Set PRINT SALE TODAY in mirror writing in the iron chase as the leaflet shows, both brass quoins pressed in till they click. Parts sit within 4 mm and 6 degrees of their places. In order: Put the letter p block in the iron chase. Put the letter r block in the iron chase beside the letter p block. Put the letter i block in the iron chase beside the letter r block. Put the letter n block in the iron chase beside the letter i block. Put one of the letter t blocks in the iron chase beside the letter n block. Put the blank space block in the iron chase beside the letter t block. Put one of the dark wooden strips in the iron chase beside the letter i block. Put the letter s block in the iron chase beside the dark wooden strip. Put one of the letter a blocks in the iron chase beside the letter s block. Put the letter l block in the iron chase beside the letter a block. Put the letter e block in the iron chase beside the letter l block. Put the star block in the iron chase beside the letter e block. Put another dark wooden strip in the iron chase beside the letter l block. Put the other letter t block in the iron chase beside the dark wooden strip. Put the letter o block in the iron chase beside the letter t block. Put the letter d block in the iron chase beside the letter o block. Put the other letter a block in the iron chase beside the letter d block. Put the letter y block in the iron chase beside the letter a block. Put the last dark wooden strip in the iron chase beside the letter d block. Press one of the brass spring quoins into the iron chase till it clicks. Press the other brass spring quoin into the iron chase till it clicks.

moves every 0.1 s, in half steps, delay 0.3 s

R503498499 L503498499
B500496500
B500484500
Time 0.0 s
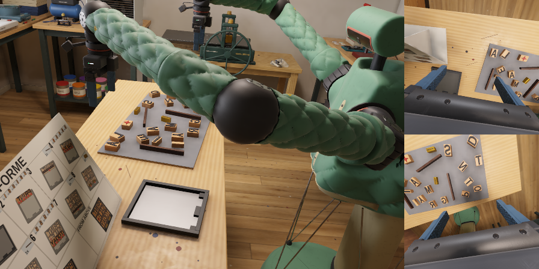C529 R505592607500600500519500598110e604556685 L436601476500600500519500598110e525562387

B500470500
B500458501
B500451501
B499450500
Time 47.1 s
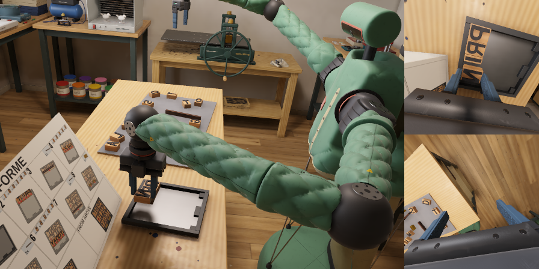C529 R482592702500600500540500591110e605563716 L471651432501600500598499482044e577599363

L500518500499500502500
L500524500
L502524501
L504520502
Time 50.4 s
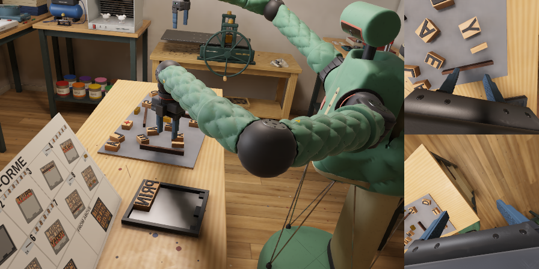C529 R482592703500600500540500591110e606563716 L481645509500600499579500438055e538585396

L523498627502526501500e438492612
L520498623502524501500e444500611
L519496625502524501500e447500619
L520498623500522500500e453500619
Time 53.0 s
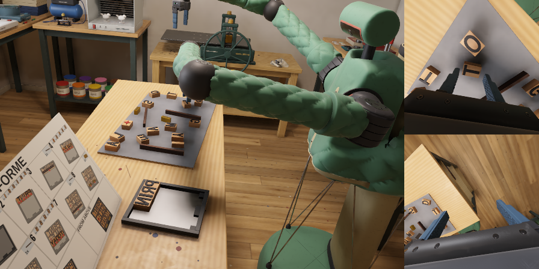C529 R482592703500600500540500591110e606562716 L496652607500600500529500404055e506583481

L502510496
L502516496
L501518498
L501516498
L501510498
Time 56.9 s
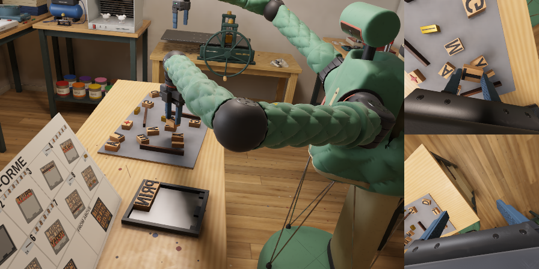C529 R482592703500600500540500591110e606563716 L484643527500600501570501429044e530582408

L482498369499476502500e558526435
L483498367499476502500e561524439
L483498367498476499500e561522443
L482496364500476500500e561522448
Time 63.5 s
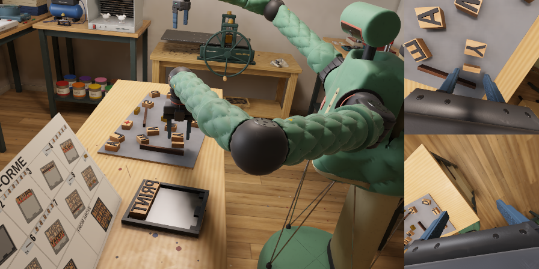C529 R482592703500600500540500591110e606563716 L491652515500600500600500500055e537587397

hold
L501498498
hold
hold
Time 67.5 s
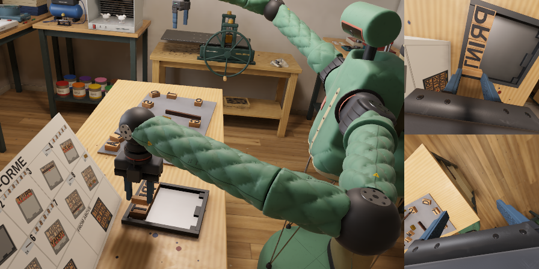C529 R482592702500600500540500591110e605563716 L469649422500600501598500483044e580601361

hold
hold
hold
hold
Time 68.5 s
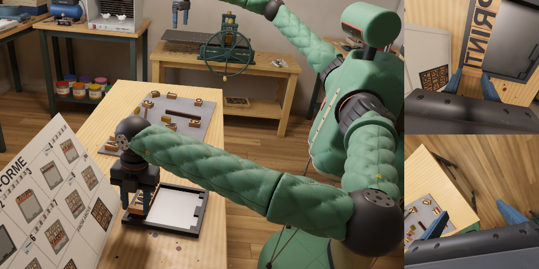C529 R482592702500600500540500592110e605563716 L468651418500600500598500482044e581601361

L504500500
L503506499
L503508499
L502508501
L503506504
L503504504
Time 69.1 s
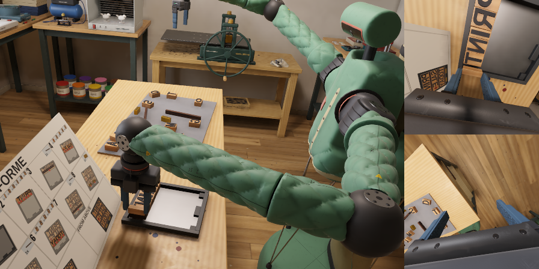C529 R482592702500600500540500591110e605563716 L468652418500600500598500482044e582601361

L504502506
L504500506
L502502505
L503506504
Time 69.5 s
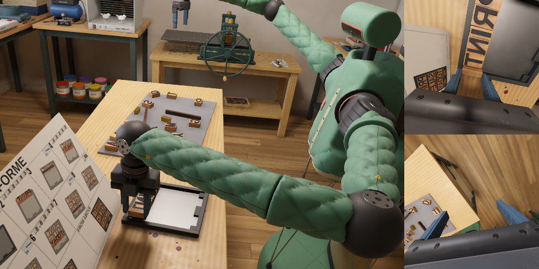C529 R482592702500600500540500591110e605563716 L468655418500600500598500482044e582601361

L504508502
L503508499
L500506500
L500506500
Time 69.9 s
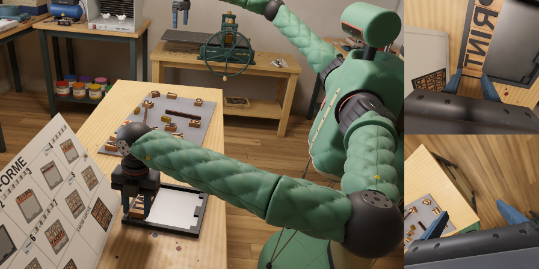C529 R482592702500600500540500591110e605563716 L468656419500600500598500482044e581602361

L499504502
L500502500
hold
L502496501
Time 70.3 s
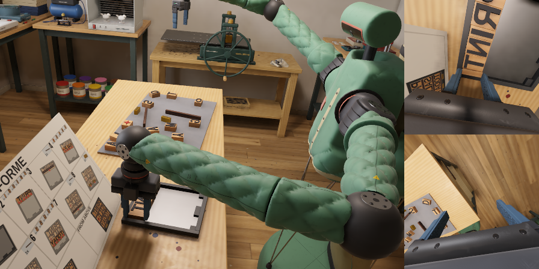C529 R482592702500600500540500591110e605563716 L468658418500600500598500482044e581602361

hold
hold
L502496501500502500510
L504496502500502500505
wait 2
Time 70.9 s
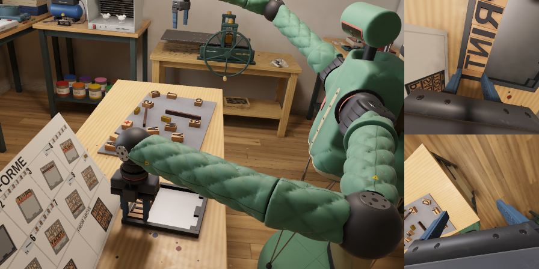C529 R482592702500600500540500591110e605563716 L467659418500600500598500482044e581602361

hold
hold
L502478501
L502458505500496500500
L505436527500484500500
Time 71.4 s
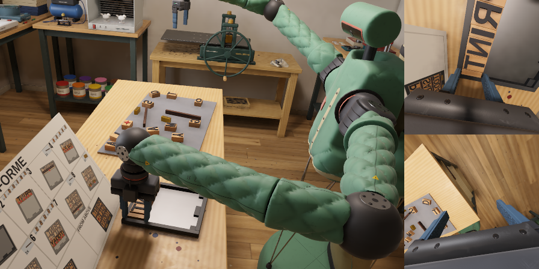C529 R482592702500600500540500591110e605563716 L468659418500600500598500481049e581602361

L508428553500468500471
L512444590500452500500e454470526
L515468621498440499500
L516486637498434499500
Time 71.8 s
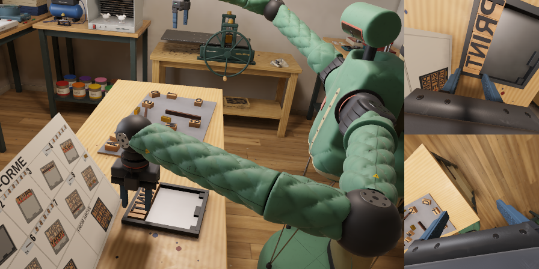C529 R482592702500600500540500591110e606563716 L468650422500600501599500489049e580601361

L517496639500428500500
L516498637500426500500e427474549
L517498635500426500500e424468556
L517496633502428501500e424470561
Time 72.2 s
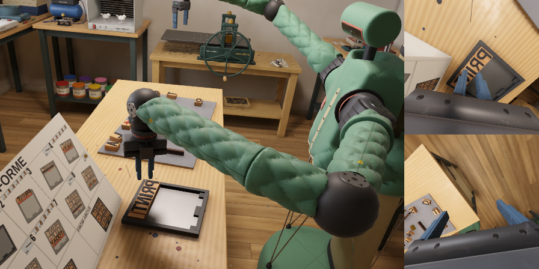C529 R482592702500600500540500591110e605563716 L470644446500600499595500532020e571596367

L518500636503428499500e420474568
L515508630503432499500e420478572
L515516625500436500500e420482577
L514524607500446500500e430492570
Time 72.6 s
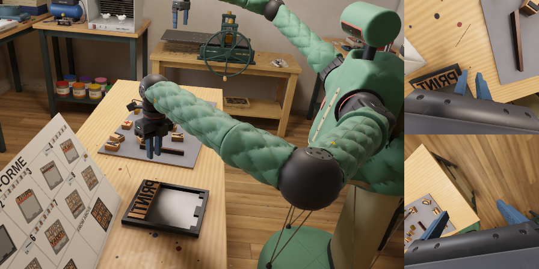C529 R482592702500600500540500591110e606563716 L474645475500600499565501576020e558590377

L511526583502460501500e445496558
L508522553502474501500e458504544
L506514534502484501500e472502531
L504506515502492501500e481506520
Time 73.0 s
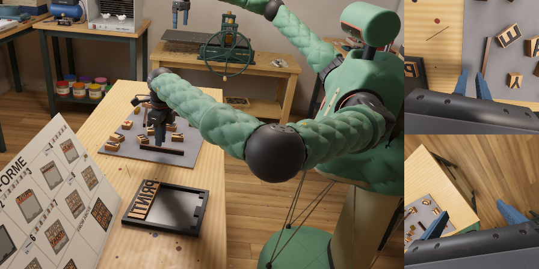C529 R481592703500600500540500592110e606563716 L476649499500600499528501596020e543586390

hold
hold
hold
hold
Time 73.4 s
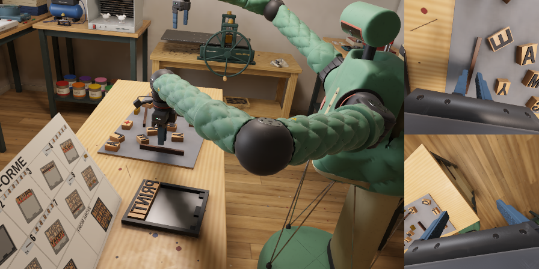C529 R482592703500600500540500591110e606563716 L477652506500600500518500598020e539585395

L503498499
L502500496
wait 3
L502504496
L502514496
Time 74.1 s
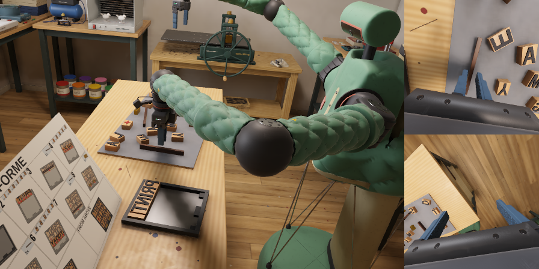C529 R482592703500600500540500591110e606563716 L477652505500600500518500598020e539586395

L504522497
L504522497
L504520497
L501514498
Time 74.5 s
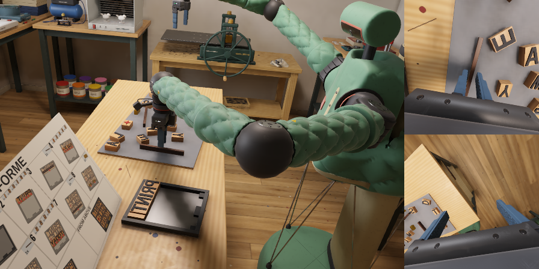C529 R482592703500600500540500591110e606563716 L477655505500600500518500598020e539587395

L501506498
L503502499
L503500499500500500487
hold
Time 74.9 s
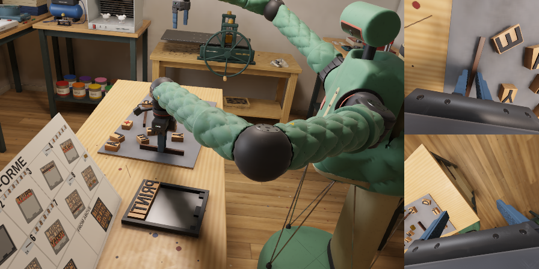C529 R482592703500600500540500591110e606563716 L477659505500600500518500598020e539589395

hold
hold
hold
L501496498500500500497
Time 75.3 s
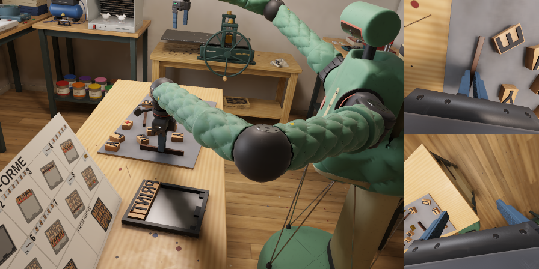C529 R482592703500600500540500591110e606563716 L477659505500600500518500598009e538589395

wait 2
L503498499
L503496499
L503482499
L502464496500498500500
L503442479500482500500e509478495
L505430458500466500500e522476482
L506440425501448503500e543488458
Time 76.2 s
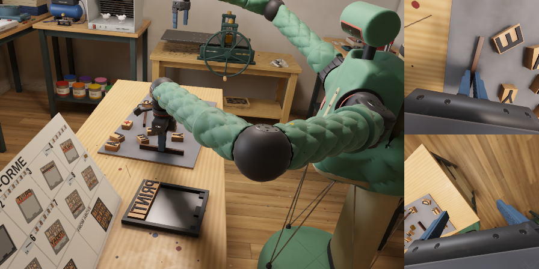C529 R482592703500600500540500591110e606563716 L477658505500600500518500598009e538589395

L509464400501436503500e552508448
L509486386499430502500e560516440
L507494390499432502500e557518448
L506498392499432502500e554520453
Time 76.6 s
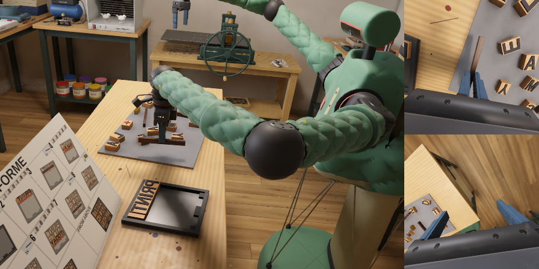C529 R482592703500600500540500592110e606563716 L477646497499600500496500600009e545584389

L508498397499432502500e552522457
L509500395497430501500e550520462
L510504393497430501500e552522463
L509512395497434501500e551528465
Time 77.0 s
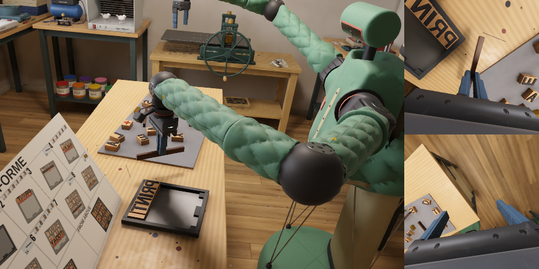C529 R482592702500600500540500591110e606563716 L479644474498600499449500586009e559588376

L509520400497438501500e545526471
L508524415497448501500
L506524429497460501500
L506520452497472501500
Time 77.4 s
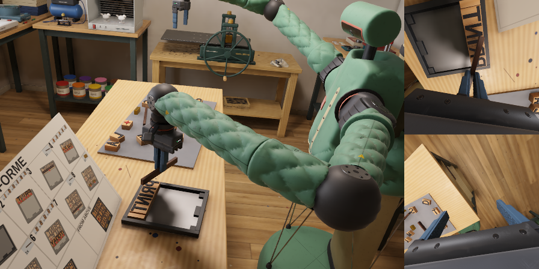C529 R482592702500600500540500591110e606563716 L480646452498600497414500551009e573594366

L505512471497482501500
L503504486
L502500496500498500500
hold
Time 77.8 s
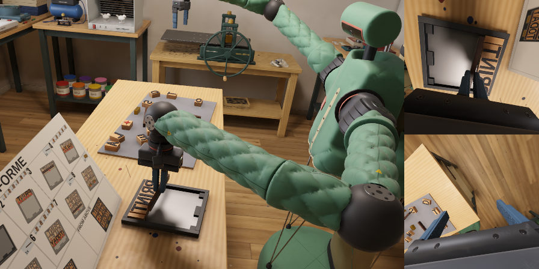C529 R482592702500600500540500591110e605563716 L481652437499600496402500522009e581598361

hold
hold
hold
hold
